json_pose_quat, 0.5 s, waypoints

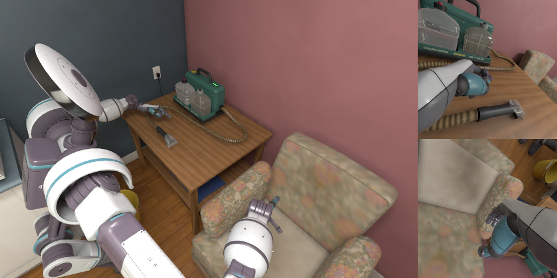R 702 -467 850, 95 10 -31, -32 40 -86, 70, tips 21 13 153, 30 103 154, 6 104 154. L 621 489 798, 0 -80 -60, -100 -1 1, 0, tips 50 -101 107, 30 -137 151, 7 -50 80. Base. Camera 119 -726 1797, 45 57 -68, 79 -62 0
{"right": {"position": [0.702, -0.467, 0.850], "rotation": [0.513, -0.466, 0.661, -0.287], "gripper": 0.070, "thumb": [0.021, 0.013, 0.153], "index": [0.030, 0.103, 0.154], "middle": [0.006, 0.104, 0.154]}, "left": {"position": [0.621, 0.489, 0.798], "rotation": [0.319, 0.639, -0.626, 0.314], "gripper": 0.000, "thumb": [0.050, -0.101, 0.107], "index": [0.030, -0.137, 0.151], "middle": [0.007, -0.050, 0.080]}, "base": [0.000, 0.000, 0.000]}

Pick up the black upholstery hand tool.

{"left": {"position": [0.593, 0.510, 0.793], "rotation": [0.326, 0.639, -0.614, 0.330], "middle": [0.007, -0.050, 0.081]}}
